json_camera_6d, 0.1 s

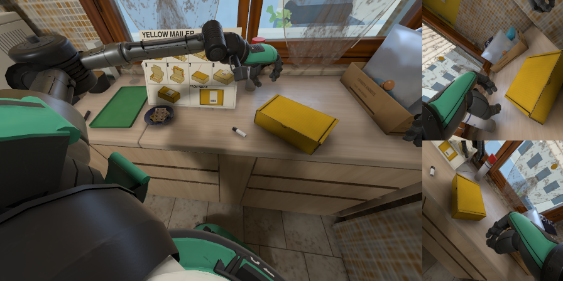R 435 -6 294, 18 49 85, -13 -85 52, 0, tips 15 38 125, 24 52 126, 7 50 126, -10 40 66, -21 39 59. L 178 -198 458, 39 30 87, -87 42 25, 30, tips 15 -24 125, 24 -69 126, 7 -69 125, -10 -40 66, -22 -39 59. Base. Head 34 46. Camera 413, -6 -63 -78
{"right": {"position": [0.435, -0.006, 0.294], "rotation": [-0.976, 0.198, 0.087, -0.126, -0.847, 0.516], "gripper": 0.000, "thumb": [0.015, 0.038, 0.125], "index": [0.024, 0.052, 0.126], "middle": [0.007, 0.050, 0.126], "ring": [-0.010, 0.040, 0.066], "little": [-0.021, 0.039, 0.059]}, "left": {"position": [0.178, -0.198, 0.458], "rotation": [0.289, 0.856, -0.428, -0.873, 0.419, 0.249], "gripper": 0.030, "thumb": [0.015, -0.024, 0.125], "index": [0.024, -0.069, 0.126], "middle": [0.007, -0.069, 0.125], "ring": [-0.010, -0.040, 0.066], "little": [-0.022, -0.039, 0.059]}, "base": [0.000, 0.000, 0.000], "head": [0.595, 0.804]}

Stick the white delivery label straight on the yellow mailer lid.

{"right": {"position": [0.435, -0.006, 0.295], "rotation": [-0.977, 0.196, 0.087, -0.124, -0.847, 0.517], "gripper": 0.000, "thumb": [0.015, 0.042, 0.124], "index": [0.024, 0.051, 0.125], "middle": [0.007, 0.050, 0.126], "ring": [-0.011, 0.040, 0.066], "little": [-0.021, 0.039, 0.060]}, "left": {"position": [0.173, -0.210, 0.467], "rotation": [0.414, 0.791, -0.449, -0.787, 0.560, 0.261], "gripper": 0.030, "thumb": [0.015, -0.024, 0.125], "index": [0.024, -0.069, 0.126], "middle": [0.007, -0.069, 0.125], "ring": [-0.010, -0.041, 0.066], "little": [-0.021, -0.039, 0.059]}, "base": [0.000, 0.000, 0.000], "head": [0.594, 0.805]}
